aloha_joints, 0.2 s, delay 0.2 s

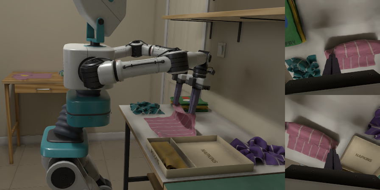R joints 102 14 -100 65 -72 93 -145, 527 -79 128, -12 0 -99, 25 -97 -3, 2. L joints 101 25 -103 69 108 -91 42, 533 163 106, -13 0 -99, -1 -100 1, 2. Torso joints 304. Base. Camera -30 -1318 513, 23 94 -23, 97 -23 5
[1.762, 0.434, -1.796, 1.213, 1.877, -1.594, 0.736, 0.02, 1.772, 0.241, -1.737, 1.129, -1.249, 1.625, -2.523, 0.01, 0.304, 0.000, 0.000, 0.000]

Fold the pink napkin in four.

[1.735, 0.420, -1.785, 1.185, 1.951, -1.704, 0.735, 0.00, 1.733, 0.239, -1.729, 1.123, -1.167, 1.706, -2.517, 0.00, 0.304, 0.000, 0.000, 0.000]
